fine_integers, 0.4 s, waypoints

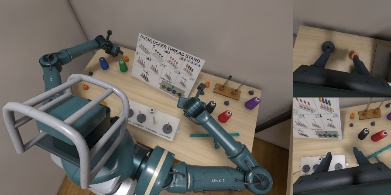R 401 -219 238, 48 10 -87, 19 -98 0, 67. L 631 382 86, 49 0 -87, 1 -100 0, 71. Base. Camera 41 -216 963, 37 24 -90, 46 -88 -5
40146,-21928,23758,-29774,-2885,-7786,6711,63119,38191,8558,-30343,-93,-8028,7113,0,0,0

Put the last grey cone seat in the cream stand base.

40776,-22040,21375,-30332,-134,-8072,6711,65793,43743,4573,-30321,-100,-8074,7113,-5,-2,-2
